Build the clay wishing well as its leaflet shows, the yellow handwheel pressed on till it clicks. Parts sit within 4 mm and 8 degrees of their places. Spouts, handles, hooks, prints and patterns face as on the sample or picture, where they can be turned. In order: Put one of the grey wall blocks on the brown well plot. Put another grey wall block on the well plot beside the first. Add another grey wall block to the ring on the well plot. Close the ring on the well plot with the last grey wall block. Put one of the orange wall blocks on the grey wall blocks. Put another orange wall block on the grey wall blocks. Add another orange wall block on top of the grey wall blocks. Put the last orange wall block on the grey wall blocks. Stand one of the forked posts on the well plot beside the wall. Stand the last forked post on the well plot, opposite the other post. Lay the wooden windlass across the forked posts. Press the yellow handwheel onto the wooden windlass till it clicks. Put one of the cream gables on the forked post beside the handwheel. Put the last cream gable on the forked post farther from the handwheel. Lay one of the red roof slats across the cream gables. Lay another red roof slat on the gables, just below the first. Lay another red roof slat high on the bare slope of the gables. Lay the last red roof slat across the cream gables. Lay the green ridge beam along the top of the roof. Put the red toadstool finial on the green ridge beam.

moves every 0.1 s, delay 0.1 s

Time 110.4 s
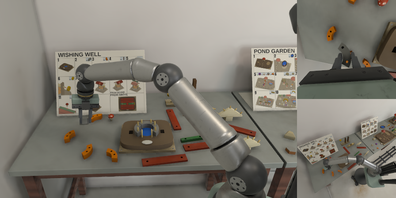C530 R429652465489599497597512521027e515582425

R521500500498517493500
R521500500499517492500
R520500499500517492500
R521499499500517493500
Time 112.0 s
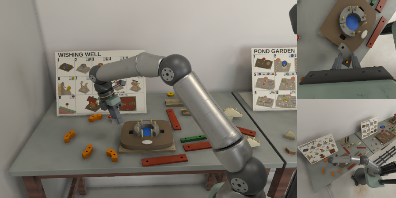C530 R467652463530595494561476425027e520572416

R521499500506516492500
R521500500506516492500
R520499499506515492500
R520500500507515492500
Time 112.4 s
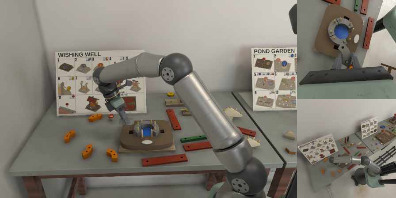C530 R476652463540592493538477410027e520570413

R520501500507515492500
R520502499507515492500
R521503499507515492500
R521505499508515492500
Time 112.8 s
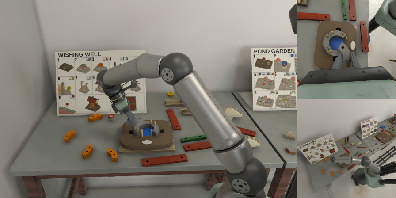C530 R485652463549587492513484402027e520569411

R520507500508514492500e499501501
R518507500508513492500
R514506500506510494500
R509504499504506496500
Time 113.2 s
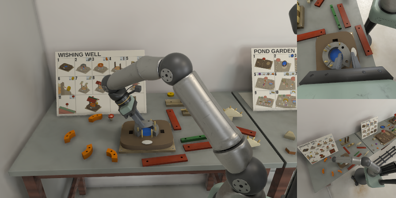C530 R494655462558581490489496401027e519569411

hold
R501501500
R499500500500500500500
hold
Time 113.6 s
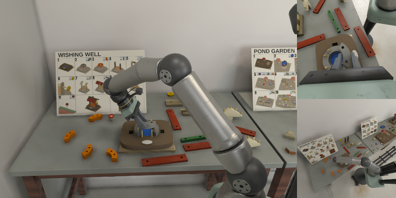C530 R497656462560579490484500401027e519570411

R500500500
R500504499500501500500
R500507499
R500508500
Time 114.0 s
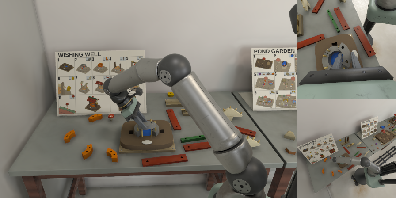C530 R497658462560579490483500401027e518570411

R500508500
R500511500
R499516500
R499519500
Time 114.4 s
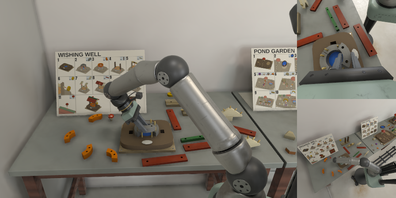C530 R497662462560579489483500402027e517571412

R499519500
R499515501
R500511501
hold
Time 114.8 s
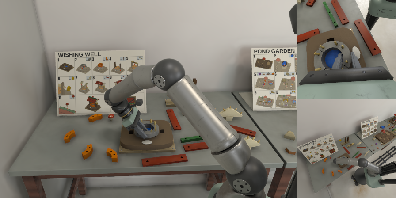C530 R497670462560579489483500402027e515574413

R499501500
hold
hold
R500500500
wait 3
R500500500500500500511
hold
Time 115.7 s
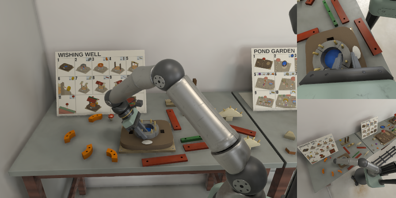C530 R497670462560579490483500402027e514575413

hold
hold
R500498500
R500493500
R499485500
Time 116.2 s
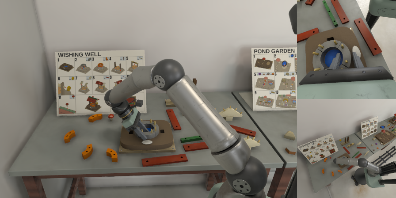C530 R497670462560579489483500402038e514575413

R499475501
R498470502499498501500
R494475506497494503500
R488484510496489504500
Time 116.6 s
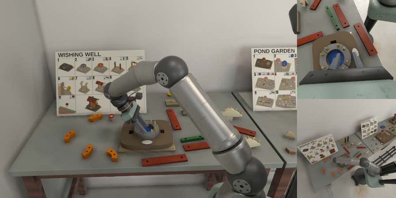C530 R496660462559580490484499401038e517571411

R484491513495486505500
R483495513495485506500
R483497514495484507500
R482497514494484507540
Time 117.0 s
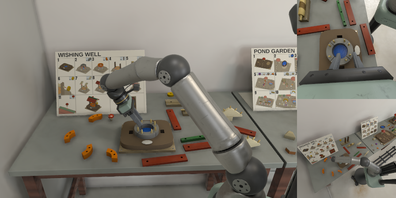C530 R490655467554584495504492400038e518571412

R482497513494484507540
R482497514495484507540
R482497513496484506540
R482498514496484506540
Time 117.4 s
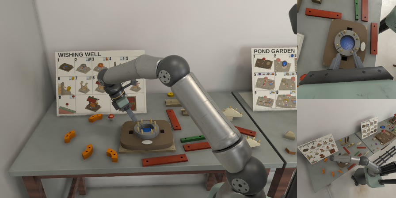C530 R482654474545589500530485406038e519573415

R482498514496483506540
R482498514496483506520
R482499513497483505500
R482499514498483505500
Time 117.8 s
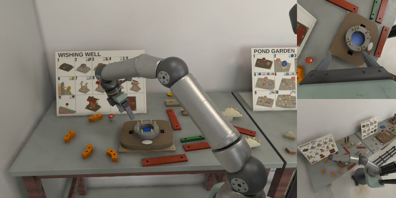C530 R474653480536593505555483418098e518575419

R482499514498483505500e502506510
R482499514498483505500
R482500514499483505500
R482501513500482505500
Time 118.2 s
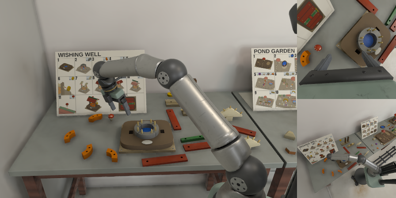C530 R466652486527596510575486436098e518578423

R482501513500482504500
R482502514500483504500
R482504514500483504500
R483504514501482503500
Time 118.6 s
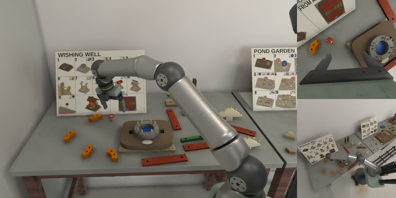C530 R457653492517597516591491459098e517582426

R481506514501482503500
R481507513502482503500
R482508514503482503500
R482508513503483503500
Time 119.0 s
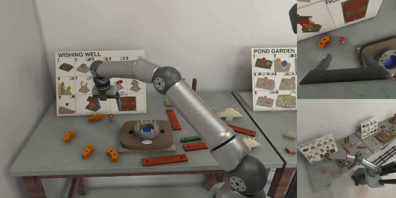C530 R450655499507597521599496486098e515587430

R482510514503483503500
R482511514503482503500
R482511514504482502500
R481512513504483502500
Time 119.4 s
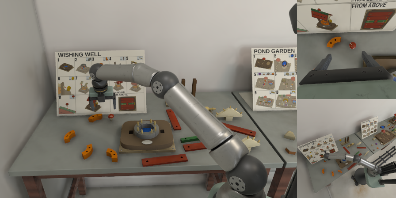C530 R442659505497597526599500513098e514593433

R481512513504483502500
R482513514505483502500
R483512513505483502500
R485510511504485502500
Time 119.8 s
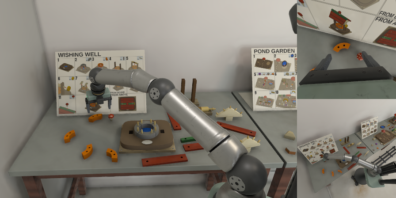C530 R433665511487594530592500539098e511602437

R489508508503490502500
R494505504502494501500
R497501502
hold
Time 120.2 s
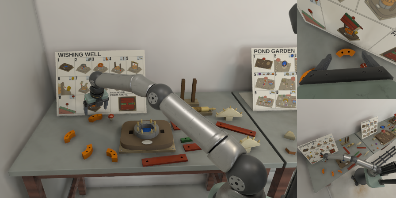C530 R428669515480593531584500554098e510608439

hold
hold
R499504500
R498509500
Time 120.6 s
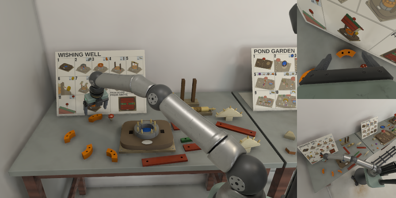C530 R428669515479593532584500555098e510608439

R497515500
R497519501499499500500
R497521502
R498520503500500500500
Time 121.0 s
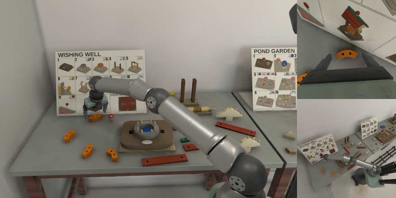C530 R427676515479593530583501555098e509612440

R499513502
R499508501
R500503501
hold
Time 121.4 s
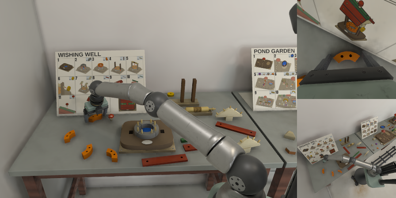C530 R426681516479593531583500555098e508617440

R500500500500500500470
hold
hold
hold
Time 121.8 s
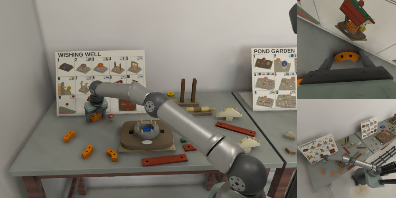C530 R426681516479593531583500555081e508617440

R500499500
R500494500
R500489500
R500485500
R500486500
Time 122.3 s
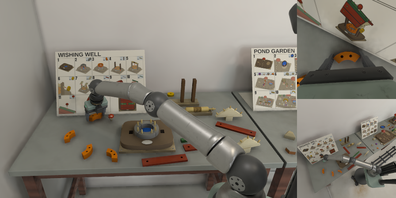C530 R426679516479593531583500555081e508616440

R500491500
hold
hold
R504497499
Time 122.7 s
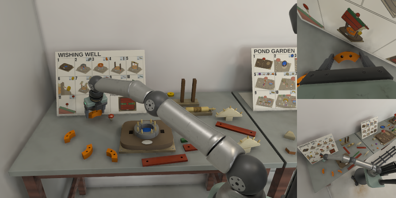C530 R426675516479593531583500555081e508615440

R510492499
R519485498500498500500
R528481496500497500500e530455503
R535476493500497500500e536451501
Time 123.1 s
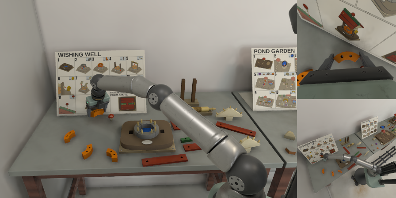C530 R431672516479593531583500556081e512606440

R539474491500497500500
R542477487500497500500
R543482482499496500500
R542487477499496500500
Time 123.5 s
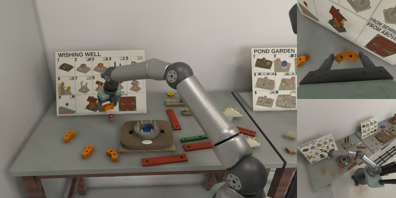C530 R448661511477592531580500560081e529584438

R541492474500496500500
R540496471500496499500
R540499469499495499500
R539501468499496500500
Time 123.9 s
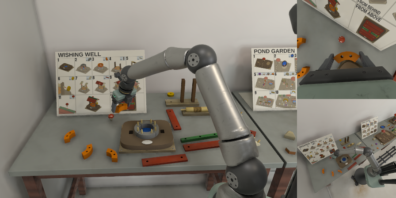C530 R466657500475592529576500565081e544567429

R538501469500496500500
R534500472500496500500
R529500477499497500500
R520500484499498499500
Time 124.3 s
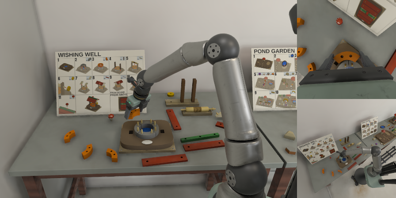C530 R483657486473592528571500570081e556556418

R511500490
R505500496e506498498
R502500499
hold
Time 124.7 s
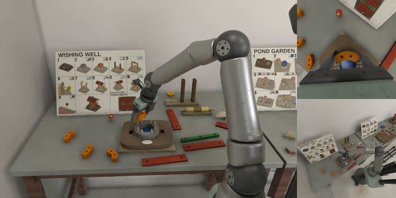C530 R489657481473592527570500571081e560554413

hold
R500503500501499501500
R500506501501498502500
R499507500
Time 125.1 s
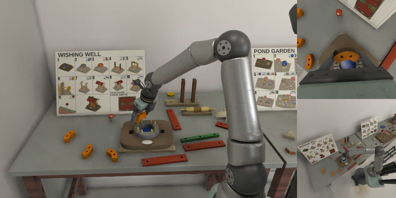C530 R489658481472592527570500572081e560554414

R499507500
R500509500
R500511500
R500511500
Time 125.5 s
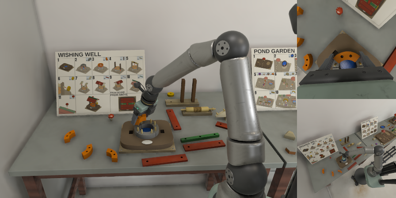C530 R488661481471592527569501572081e560555416

R500508500
R500504500
hold
hold
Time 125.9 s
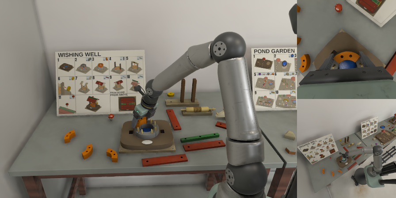C530 R488665481471592527569501572081e559556417

R500500500500500500511
hold
hold
hold
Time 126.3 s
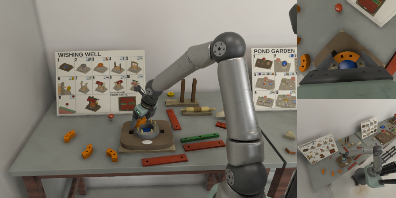C530 R488665481471592527569501572092e559556417

R500497500
R500492500
R500483500
R500473500
R498472499500502500460
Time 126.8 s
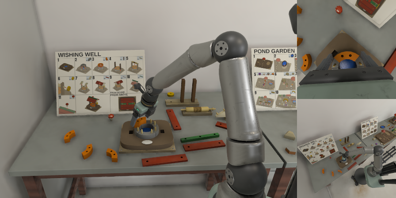C530 R488661481471592527569501572092e560555415

R492478499500504500460
R480487497500506500460
R467493496500509500487
R458497494501512499500
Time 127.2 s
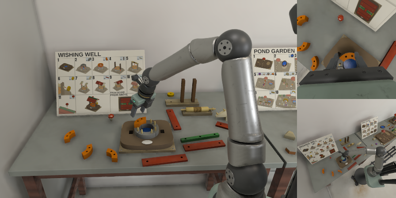C530 R484651480472592529573501568052e559553411

R452499493501513499500
R450499492501513500500
R450500492501513500500e463516505
R450500492502513500500e462518504
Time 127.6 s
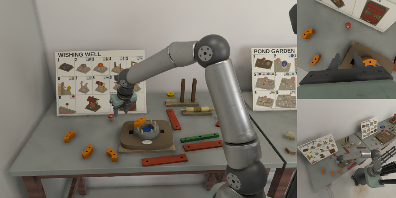C530 R464650478479592534585499553043e544557412

R450500493502513501500
R450502492502513501500
R450506492503513501500
R450510492503512501500
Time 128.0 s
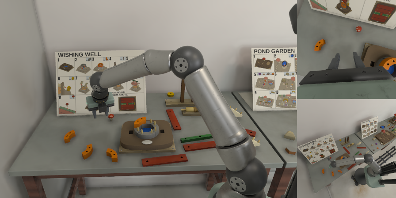C530 R441651475487591540594499535043e525566413

R452515492503512501500
R454520494503511501500
R455524494503511502500
R459524494503510502500
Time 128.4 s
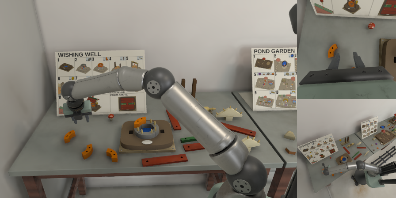C530 R420657471494589546599498517043e505584412

R464521495503508502500
R472516497503506501500
R482510498502504501500
R491505499501502501500
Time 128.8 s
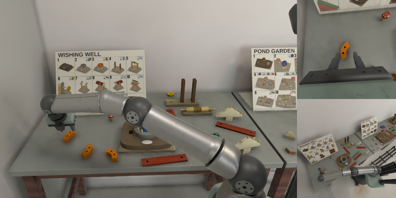C530 R404667469499587550600499503043e489608409

R497501500
hold
hold
hold
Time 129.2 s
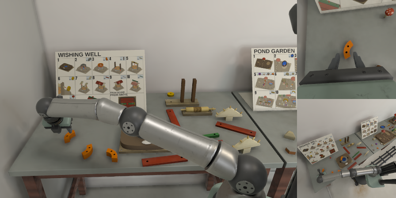C530 R401668469499586550600500501043e487614408

R500503502
R500508504500501500500
R500515506
R500520507
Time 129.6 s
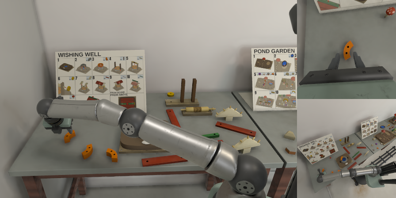C530 R401670470500586550600500501043e487615409

R500520506
R500519505
R500513504
R500508502
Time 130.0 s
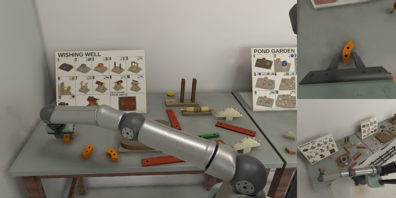C530 R402679473500586550600500501043e486621410

R500504500
hold
hold
R500500500499500500471
hold
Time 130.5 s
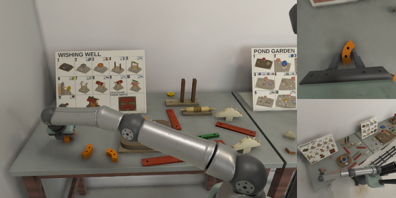C530 R402680473500586550600500501043e486622410

hold
hold
R500496500
R500490500
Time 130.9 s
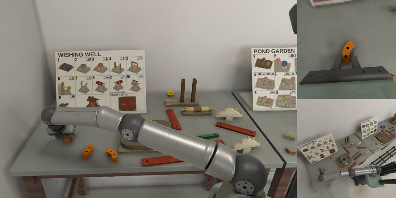C530 R402681473500587550600500501027e486622411

R500486500
R500485500
R500489500
hold
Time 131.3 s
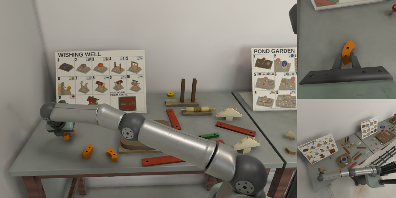C530 R402675473499587550600500501027e486621410

hold
R500500500
hold
R501498500
R505495500500498500500
